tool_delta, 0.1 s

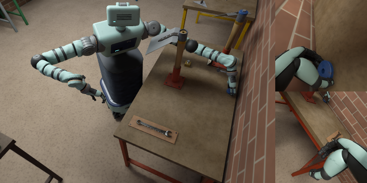R -265 911 665, 0 100 0, 98 0 -19, 40, tips 12 13 104, 18 65 105, 3 65 105. L 602 984 777, 22 97 0, 0 0 100, 43, tips 13 -11 105, 18 -66 105, 3 -67 105. Base. Camera 1657, -2 78 62, 100 3 0

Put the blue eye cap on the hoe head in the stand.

R500500500500500500501t500500500i500501500m500501500 L500501496500500500485t501478496i500515497m500509498 B500500500
